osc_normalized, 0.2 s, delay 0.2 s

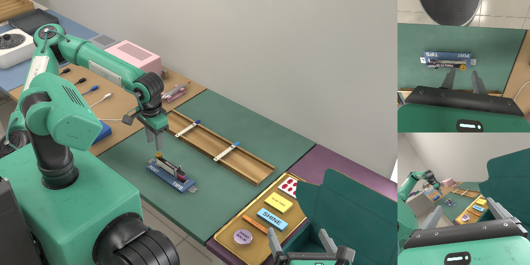R 343 -440 241, 60 79 -14, 76 -61 -22, 110. L 433 143 114, 0 0 -100, 13 99 0, 40. Base. Camera -228 -728 1030, 54 55 -63, 70 -72 -3

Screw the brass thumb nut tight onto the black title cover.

[0.000, 0.000, 0.000, 0.000, 0.000, 0.000, -1.00, -0.042, 0.002, 0.116, 0.000, 0.000, 0.000, 0.28, 0.000, 0.000, 0.000]
